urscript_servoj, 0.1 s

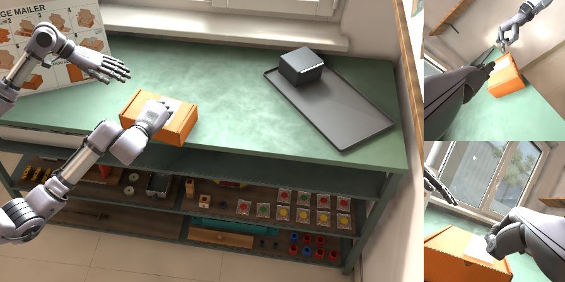R joints 38 -9 78 31 -48 -22, 747 -77 925, 48 45 -75, 75 24 62, 0, tips 33 56 87, 21 52 126, 5 45 84, -11 41 82, -27 41 78. L joints 48 -1 77 31 -89 -36, 686 156 922, 11 -12 -99, -67 72 -17, 29, tips 56 -104 74, 30 -143 97, 5 -154 102, -20 -145 97, -44 -122 85. Torso joints 357. Base. Camera 302 -908 1866, 41 51 -76, 77 -64 -2
servoj([0.6641, -0.1572, 1.3611, 0.5419, -0.8460, -0.3923]) # right
rq_move(255) # right
set_thumb([0.033, 0.056, 0.087]) # right
set_index([0.021, 0.052, 0.126]) # right
set_middle([0.005, 0.045, 0.084]) # right
set_ring([-0.011, 0.041, 0.082]) # right
set_little([-0.027, 0.041, 0.078]) # right
servoj([0.8331, -0.0227, 1.3506, 0.5402, -1.5572, -0.6352]) # left
rq_move(177) # left
set_thumb([0.056, -0.104, 0.074]) # left
set_index([0.030, -0.143, 0.097]) # left
set_middle([0.005, -0.154, 0.102]) # left
set_ring([-0.020, -0.145, 0.097]) # left
set_little([-0.044, -0.122, 0.085]) # left
set_torso([0.357])
set_base([0.000, 0.000, 0.0000])

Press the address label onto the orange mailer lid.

set_thumb([0.022, 0.046, 0.081]) # right
set_index([0.020, 0.049, 0.125]) # right
set_middle([0.005, 0.043, 0.076]) # right
set_ring([-0.011, 0.039, 0.069]) # right
set_little([-0.026, 0.037, 0.061]) # right
rq_move(178) # left
set_thumb([0.056, -0.103, 0.074]) # left
set_middle([0.005, -0.153, 0.102]) # left
set_ring([-0.020, -0.144, 0.098]) # left
set_little([-0.044, -0.122, 0.086]) # left
